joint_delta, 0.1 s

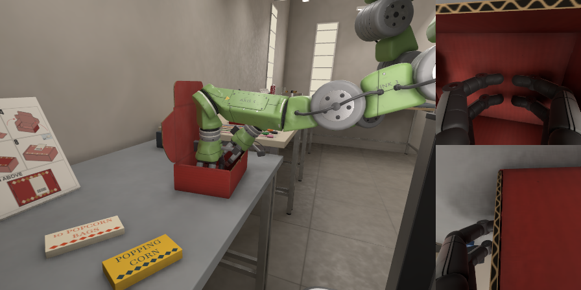R joints -17 -33 57 73 6 -71 -47, 535 -111 20, 63 -3 -78, 5 100 0, 6, tips 18 -12 129, 18 10 128, -18 10 128, -18 -12 129. L joints -14 1 54 38 45 -111 -43, 534 42 -1, 1 -16 -99, 6 99 -16, 11, tips 18 12 127, 18 -15 130, -18 -15 131, -18 13 127. Torso joints 686. Base. Camera 344 706 300, 24 -94 -25, -97 -26 2

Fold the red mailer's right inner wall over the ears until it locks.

R499509467486467554500497t500502499i500498499m500498499r500503499 L508500481496507521485504t500503504i500500500m500500500r500503503 T498 B500500500
